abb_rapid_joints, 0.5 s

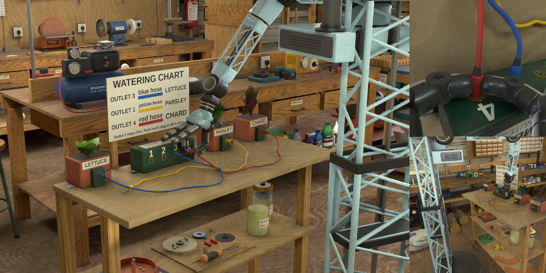R joints 6 87 34 90 -30 15 -79, 608 353 43, -14 45 -88, -28 84 47, 6, tips 0 -17 157, 30 126 155, 0 12 159, -30 126 156. Torso joints 892. Base. Camera -1471 1230 735, 88 -40 -27, -41 -91 0
MoveAbsJ [5.5,86.6,34.3,90.5,-30.2,15.4,-79.1], vmax, fine, tool0;
g_MoveTo 5.7;
Set_thumb [0.0,-16.7,156.7];
Set_index [30.3,126.4,155.4];
Set_middle [0.0,12.3,159.3];
Set_ring [-30.3,126.2,155.5];
Set_torso [892.1];
Set_base [0.0,0.0,0.0];

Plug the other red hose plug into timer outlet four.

MoveAbsJ [5.5,86.8,34.4,90.2,-30.2,15.9,-79.2], vmax, fine, tool0;
g_MoveTo 9.6;
Set_thumb [0.0,-19.2,156.9];
Set_index [30.3,126.7,155.5];
Set_middle [0.0,14.2,159.5];
Set_ring [-30.3,125.8,155.1];
Set_base [-0.3,0.0,0.0];
